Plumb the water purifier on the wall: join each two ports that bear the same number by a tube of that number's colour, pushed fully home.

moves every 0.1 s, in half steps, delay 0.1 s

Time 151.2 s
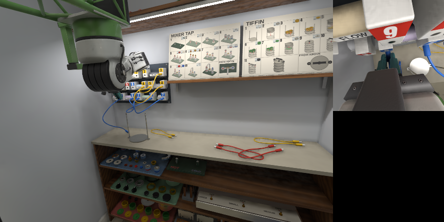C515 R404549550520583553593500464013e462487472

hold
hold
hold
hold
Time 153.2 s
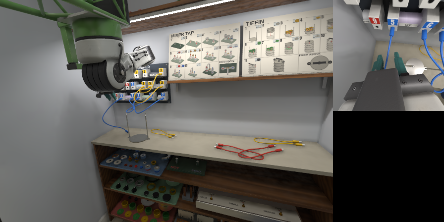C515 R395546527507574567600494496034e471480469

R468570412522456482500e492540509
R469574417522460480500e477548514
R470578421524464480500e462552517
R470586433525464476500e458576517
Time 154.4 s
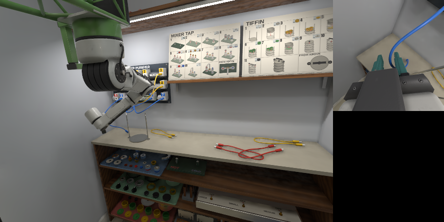C515 R381585510485550586582458539034e466520470

R500498500
hold
hold
R507496503
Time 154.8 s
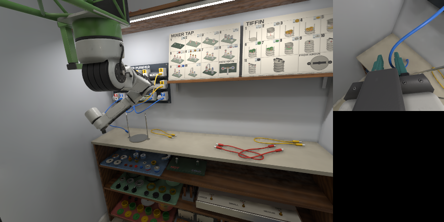C515 R381585510485550586582458539034e466520470

R513494507500500502467
hold
hold
R500498500
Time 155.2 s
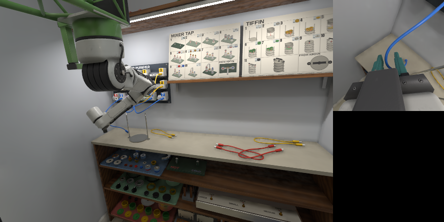C515 R383584511485550585582459539034e468520470

hold
hold
hold
hold
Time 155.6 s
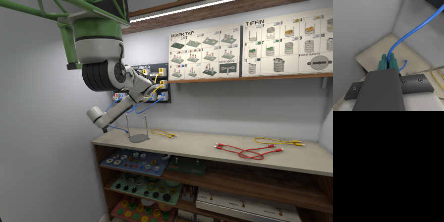C515 R383584511485550585582459539010e468519469

hold
hold
hold
hold
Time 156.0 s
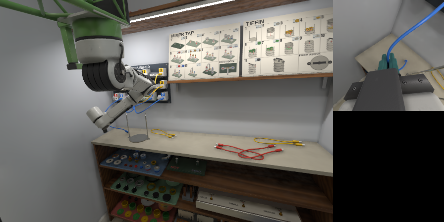C515 R383584511485550585582459539009e468519470

R500500500
hold
hold
R500492498
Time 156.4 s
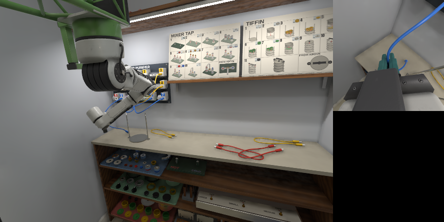C515 R383584511485550585582459539009e468519469

R499480496498500500500
R498464491494500501500e507474503
R497454485491500504500e511462504
R499446482489500504500
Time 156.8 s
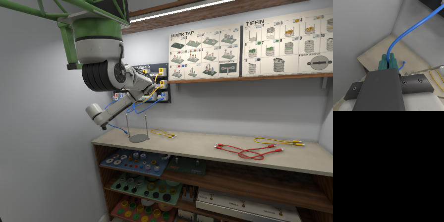C515 R383578509484553584583461540009e470515470

R501440482489500504500
R506438481489500504500
R512442480489500504500e527458495
R520450479491500504500e530458493
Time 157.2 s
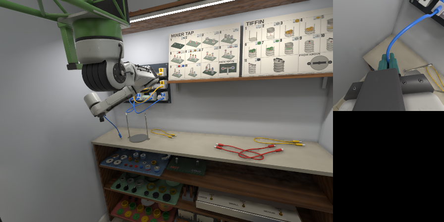C515 R384567506483558579584466543009e473509470

R528462479493500505500
R534474480493500503500
R540482483494500501500
R541492485e542486481
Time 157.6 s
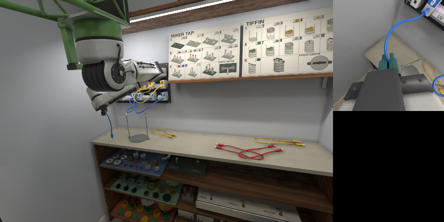C515 R390559501481562576584471545009e482502467

R543498488498500502500e544488480
R541502489
R536506491
R525506495
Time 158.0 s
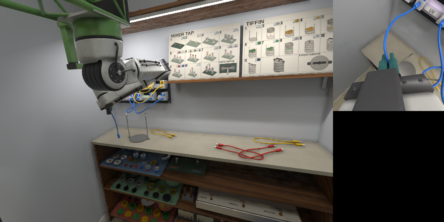C515 R400559499481563575584472545009e493500462

R515504497
R508502500
R502500498
hold
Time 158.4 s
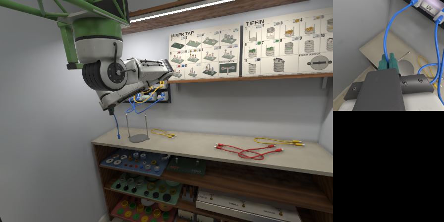C515 R402560498481563575584472546009e495500461

hold
hold
hold
hold
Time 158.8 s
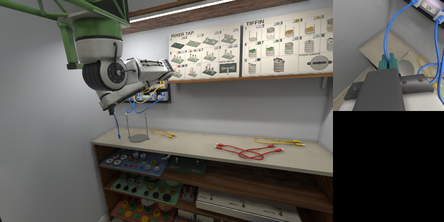C515 R402560498481563575584472546009e495500461

hold
R504500501
R508500500500502500500
R513502496
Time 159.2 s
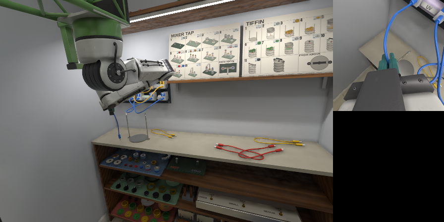C515 R402560498481563575585472545009e495500461

R517502495e514492492
R522504494
R522506494
R519508495
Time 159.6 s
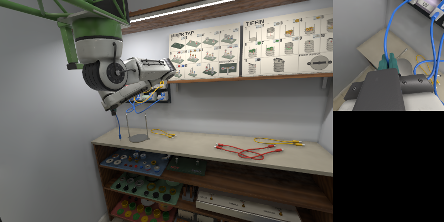C515 R406561497481563575585472545009e498500459

R515510495
R509512496
R504516499
R498520502
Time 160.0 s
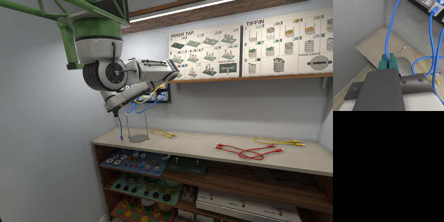C515 R409563497481563575585472545009e501502457

R489524504
R482530511e481520513
R475534516498500500500e472522517
R468538518e468530518
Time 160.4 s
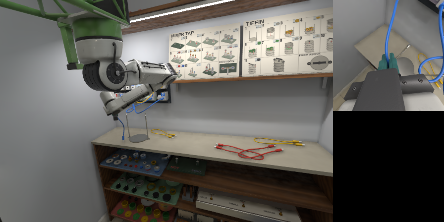C515 R406570499481564575585472545009e497507459

R466542520e466532518
R465544522500500502500e462532517
R463540524
R465536522498500502500
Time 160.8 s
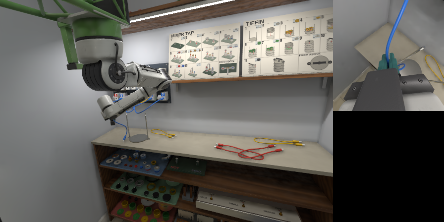C515 R398579503481564575585473545009e489514463

R470530519
R479522512
R486514508500500500515
R493506505
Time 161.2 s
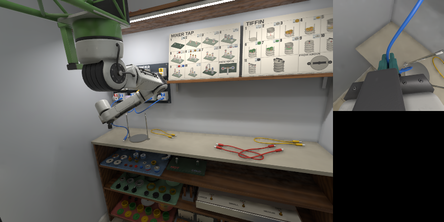C515 R393584506481564574585473545009e485518464

hold
hold
hold
hold
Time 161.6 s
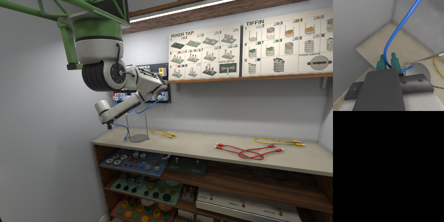C515 R393585507481565574585473545023e484519465

R501498496500500500509
R505488485e508488500
R507476473e513484498
R509468465e513482498
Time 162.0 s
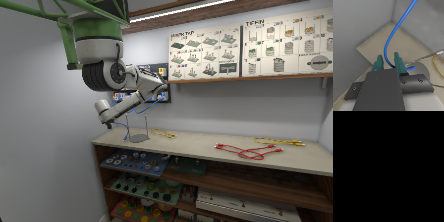C515 R394582504481564574585473545033e485517464

R509470465e513482498
R506480479500500500500e511488498
R501492492
hold
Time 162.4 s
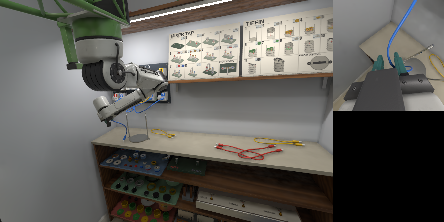C515 R395578499481564574585473545033e487515464

hold
hold
R508480479493504507500
R516460458485510513500
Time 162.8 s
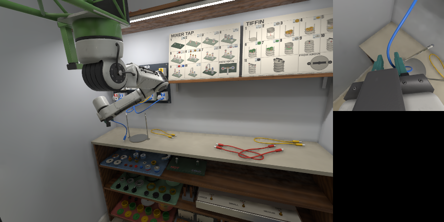C515 R395578499481565574585474545033e487515464

R524458450475518524500e545492476
R525474454465526532500e555504468
R525496464462532538500e559530458
R526518472462534540500e554552449
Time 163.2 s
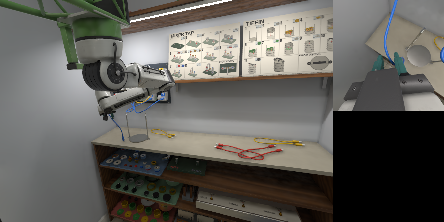C515 R401571488477576560595504531033e499516457

R526536479464534538500e552562443
R526548480464534538500e549568436
R528556483464536538500e544574427
R531560486467538536500e541574420
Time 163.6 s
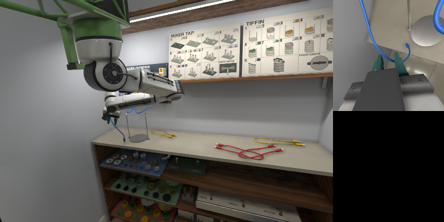C515 R406579484469583547594533505033e507527448

R536560484467538536500
R538562483467538536500
R542556483467538536500
R542554481465538534500e527542409
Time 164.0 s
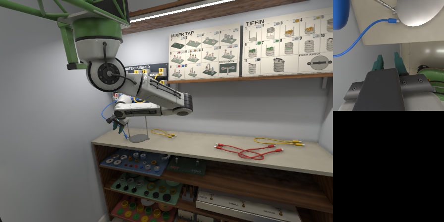C515 R413592481458583536579553469033e516542429

R546548480465538534500e525530413
R547544478465538534500e523526413
R549536477465538534500e520518414
R550530475465538534500e518510418
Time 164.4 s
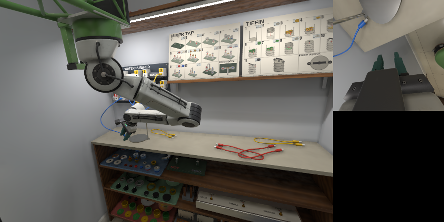C515 R425603476445579527546556431033e522551405

R552524475463540532500
R552518475463540532500
R552510475463538532500
R552504475463538532500
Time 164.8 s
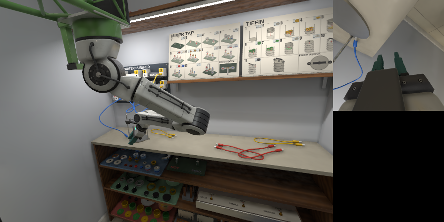C515 R435607472436572525515544411033e525552392

R549498477463538532500
R549494477465540532500e509484441
R549490479463540532500e507486442
R544486482463540532500
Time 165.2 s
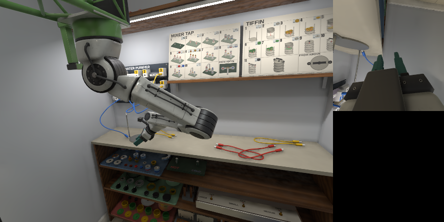C515 R445606467427563527479517404033e527550379

R541482485463540532500
R539480487463540532500
R534480492464538530500
R531480496464538530500
